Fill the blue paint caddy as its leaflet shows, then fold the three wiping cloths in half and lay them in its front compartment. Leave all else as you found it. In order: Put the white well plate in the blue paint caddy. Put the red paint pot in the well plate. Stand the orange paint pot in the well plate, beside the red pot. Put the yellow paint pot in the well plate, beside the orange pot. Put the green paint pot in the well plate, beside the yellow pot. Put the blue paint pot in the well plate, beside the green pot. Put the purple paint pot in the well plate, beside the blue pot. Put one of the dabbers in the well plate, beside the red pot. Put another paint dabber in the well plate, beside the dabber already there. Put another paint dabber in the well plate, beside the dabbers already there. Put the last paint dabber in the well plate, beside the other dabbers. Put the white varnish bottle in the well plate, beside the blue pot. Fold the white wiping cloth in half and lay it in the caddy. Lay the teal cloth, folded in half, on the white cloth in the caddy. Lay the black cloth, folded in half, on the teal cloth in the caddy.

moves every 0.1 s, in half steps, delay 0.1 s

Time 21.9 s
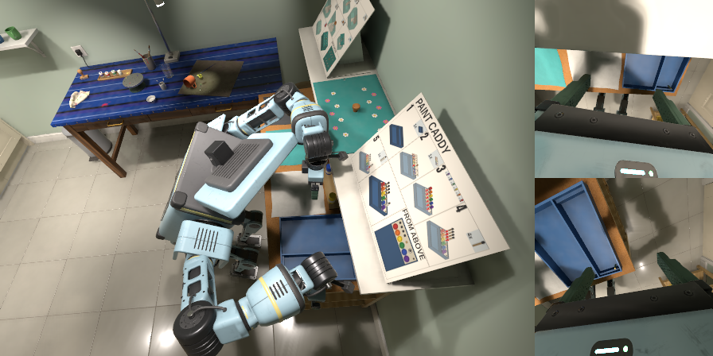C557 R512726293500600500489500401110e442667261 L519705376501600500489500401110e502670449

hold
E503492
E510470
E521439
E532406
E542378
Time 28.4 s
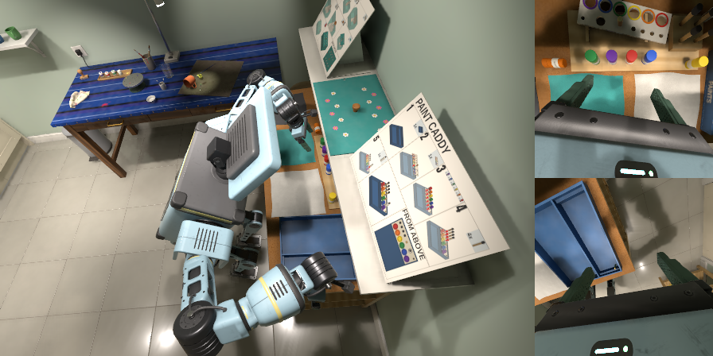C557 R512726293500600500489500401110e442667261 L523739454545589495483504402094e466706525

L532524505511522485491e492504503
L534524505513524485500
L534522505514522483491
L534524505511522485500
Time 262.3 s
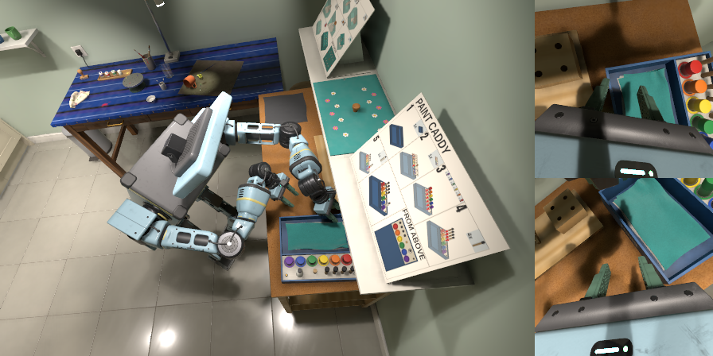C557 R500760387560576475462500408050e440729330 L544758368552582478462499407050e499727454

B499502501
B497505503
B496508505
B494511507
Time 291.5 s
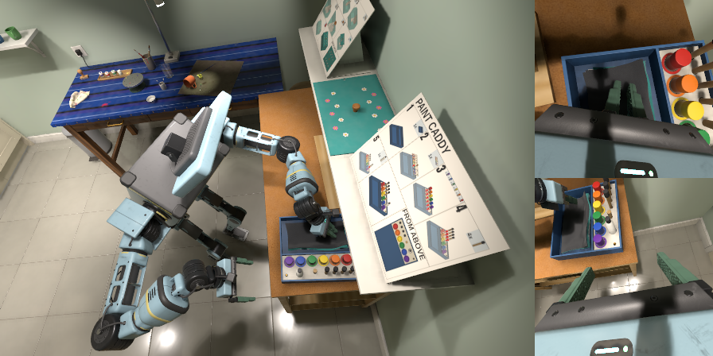C557 R459739301567574506509500400110e357717262 L541770350555581479465500407013e496732438

L530514466
L527508472
L523506477
L518504484
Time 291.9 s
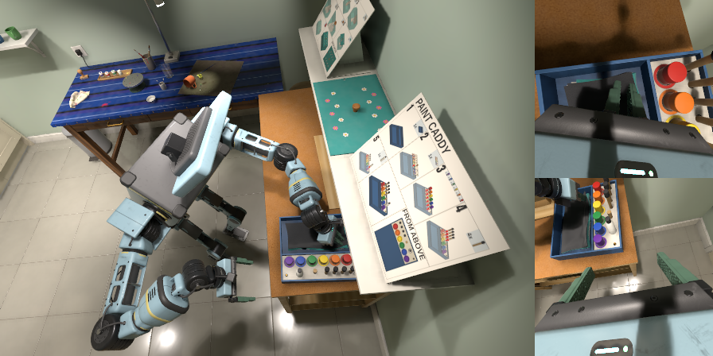C557 R459739301567574506509500400110e357716262 L547773343555581480465501406013e493732428

L513502488
L505500493
hold
L500500500
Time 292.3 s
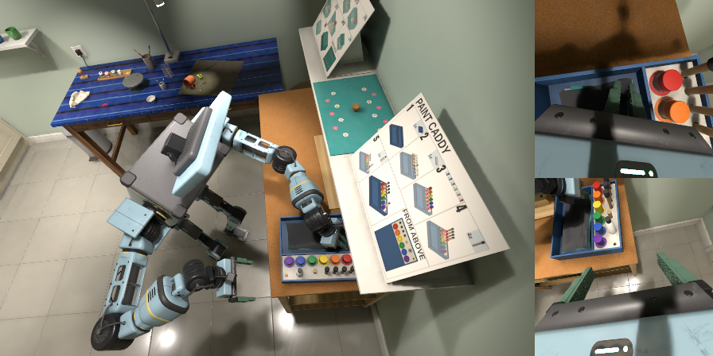C557 R459739301567574506509500400110e357716262 L549773341555581480465500406013e491732424

hold
hold
L502506498
L504508498
L504508498
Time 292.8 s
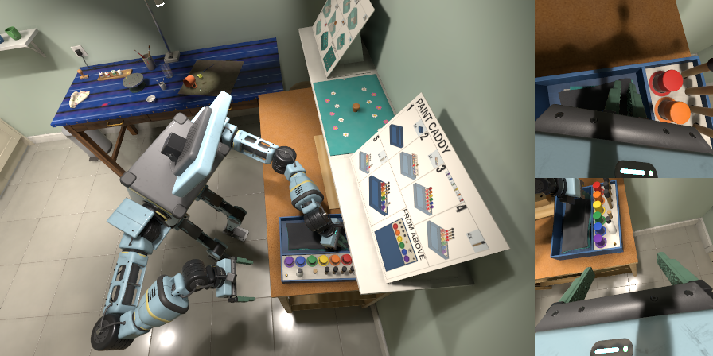C557 R459739301567574506509500400110e357716262 L549774340555581480465500406013e491732424

L502506500
L500506500
L500506500
hold
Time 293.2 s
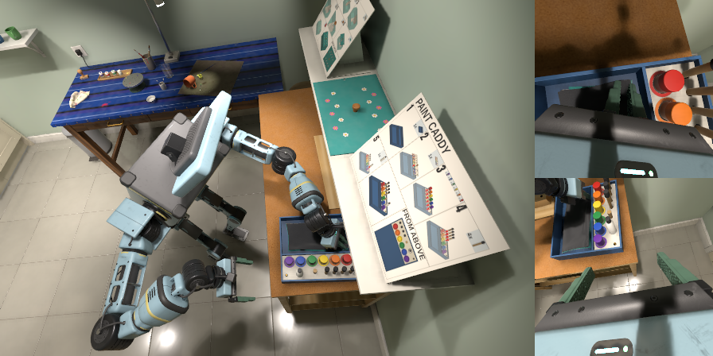C557 R459739301567574506509500400110e357716262 L549775340555581480465500406013e491732423

hold
L502506500
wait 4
L500494500
L500484500
L502470498
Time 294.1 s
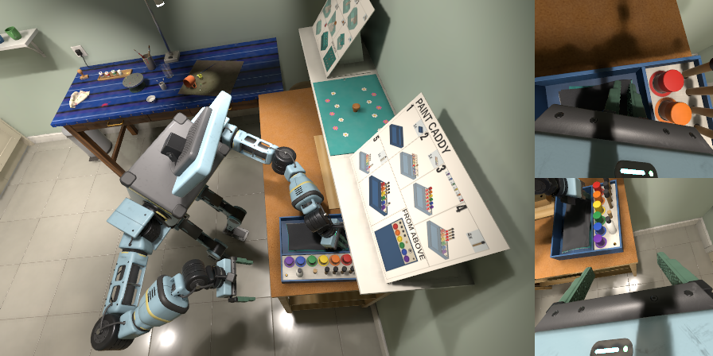C557 R459739301567574506509500400110e357717262 L549774340555581480465500406013e491732423

L500458500500500500503
L495446509
L491444523500500500513
L480452547498502498500
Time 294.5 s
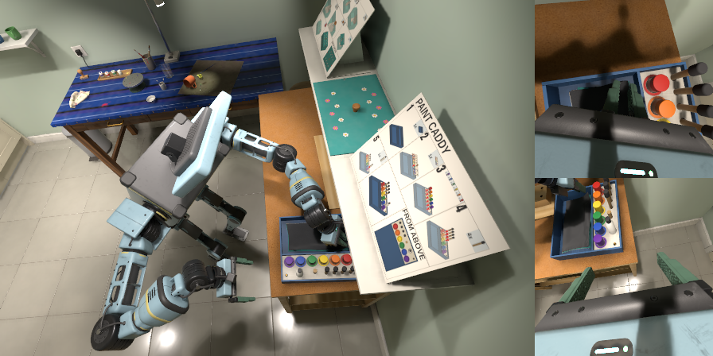C557 R459739301567574506509500400110e357716262 L549764341555581479465500406023e492729424

L466468567498502496512e529498587
L462476580499502496500
L462478580499502496512
L462480580498502496500
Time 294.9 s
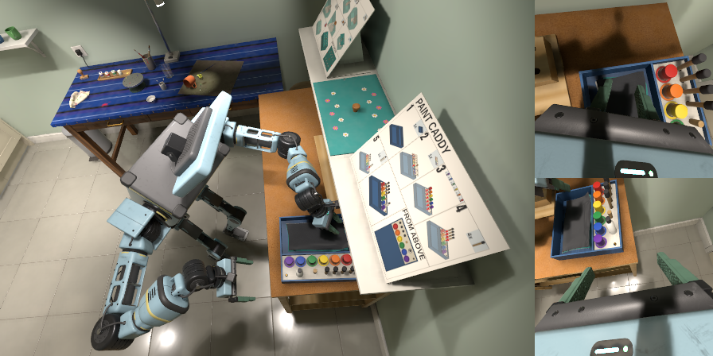C557 R459739301567574506509500400110e357717262 L542757356557579478463500407048e497728440

L460480580498502496512
L460480584500502498500
L462484583500502498510e497494585
L462488583500502498500e493492588
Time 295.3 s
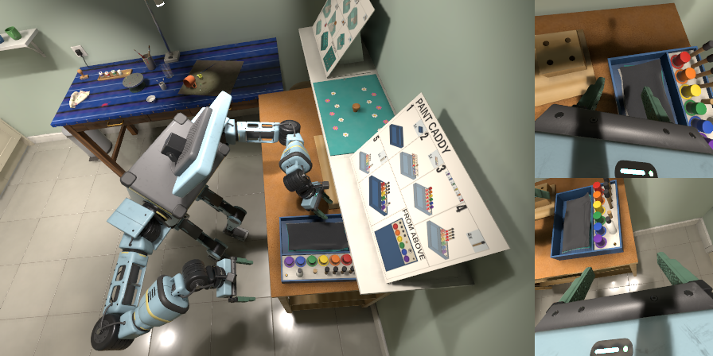C557 R459739301567574506509500400110e357717262 L534752373559577475462500408072e499729459

L462490583500504500510e487496588
L462492583500504500500e483494585
L462492583500504500510
L460492584500504500500
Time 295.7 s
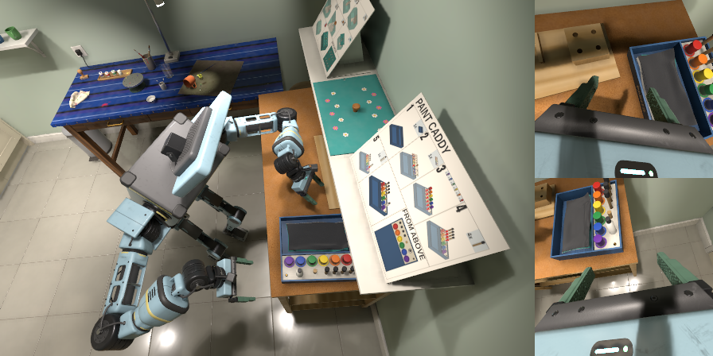C557 R459739301567574506509500400110e357716262 L525750391560575473459500409092e496727478

L462492583500504500507
L465494575
L470494564500502500505
L477494553500502498500
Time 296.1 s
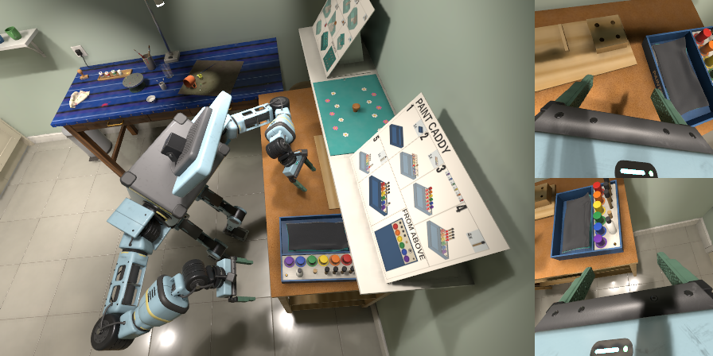C557 R459739301567574506509500400110e357717262 L518748408560575472457500410107e489726496

L482496545500502500503
L486496534500502500500
L489498524
L493500511
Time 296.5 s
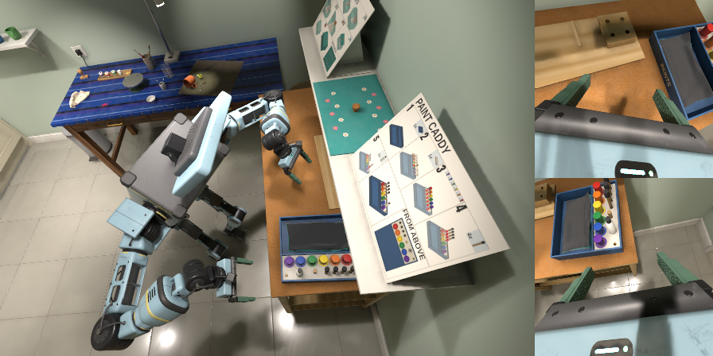C557 R459739301567574506509500400110e357717262 L514747417560574471456500410110e482723507

hold
hold
hold
hold
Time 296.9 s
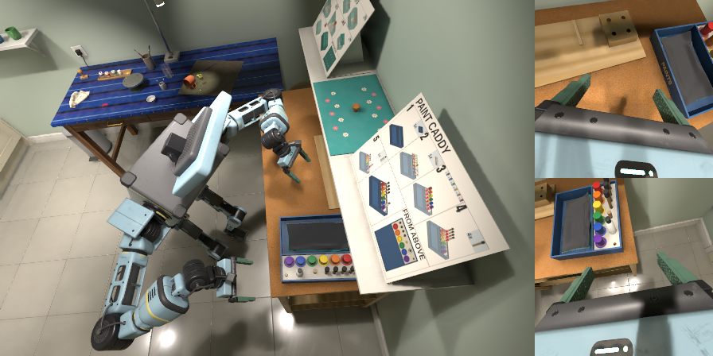C557 R459739301567574506509500400110e357717262 L513747417560575471456500410110e481723509

hold
hold
hold
hold
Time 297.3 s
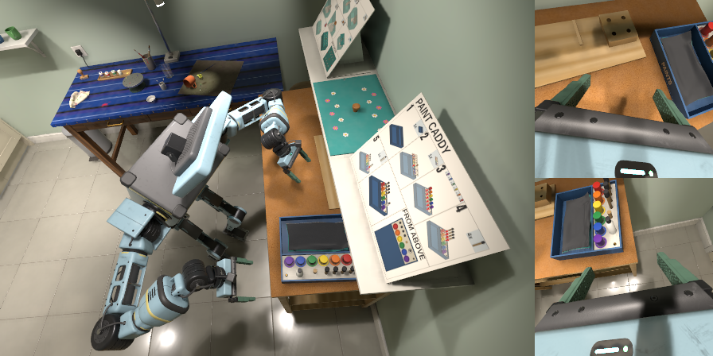C557 R459739301567574506509500400110e357717262 L513747417560575471456500410110e481723509

done
